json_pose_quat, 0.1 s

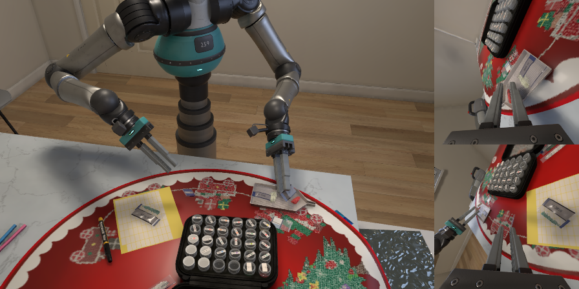R 322 -263 98, 64 41 -65, -20 -73 -65, 13. L 509 -29 42, 73 -46 -50, -61 -13 -78, 15. Camera 969 -541 694, -66 44 -61, 55 83 -1
{"right": {"position": [0.322, -0.263, 0.098], "rotation": [0.301, -0.883, 0.211, -0.292], "gripper": 0.013}, "left": {"position": [0.509, -0.029, 0.042], "rotation": [0.137, -0.578, 0.644, -0.482], "gripper": 0.015}}

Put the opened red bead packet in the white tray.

{"right": {"position": [0.318, -0.266, 0.116], "rotation": [0.301, -0.883, 0.212, -0.291]}, "left": {"position": [0.499, -0.022, 0.048]}}
